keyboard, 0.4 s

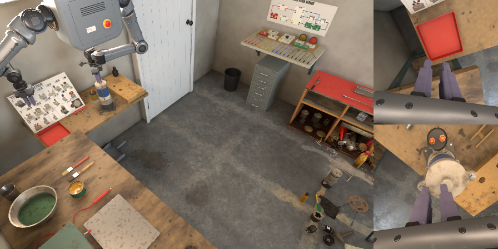R -638 981 1413, 0 100 0, -21 0 98, 18. L -970 949 1099, 0 100 0, 94 0 33, 18. Base. Camera 1266, 1 72 70, 100 -1 0

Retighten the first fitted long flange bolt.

R> a17 f7 w59 q10
